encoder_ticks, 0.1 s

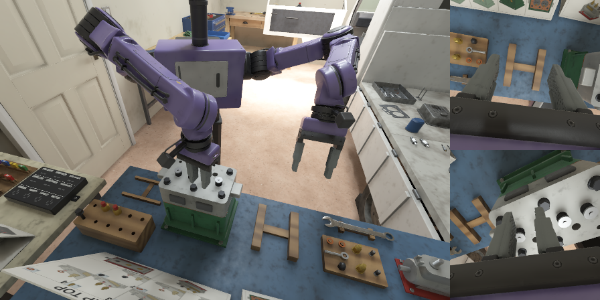R joints 128 6 46 75 116 84 58, 556 -41 281, 0 1 -100, -62 -79 -1, 28. L joints 131 49 54 95 89 70 -5, 608 234 339, 42 -19 -89, -41 -91 0, 68. Torso joints 775. Base. Camera 928 -45 701, -75 14 -65, 15 99 3
3509,2115,2569,2899,3368,3006,2709,28,3543,2610,2667,3130,3065,2847,1988,68,775,0,0,2048

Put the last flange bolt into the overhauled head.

3544,2199,2544,2988,3350,2983,2576,28,3542,2611,2666,3132,3064,2845,1989,68,777,0,0,2048
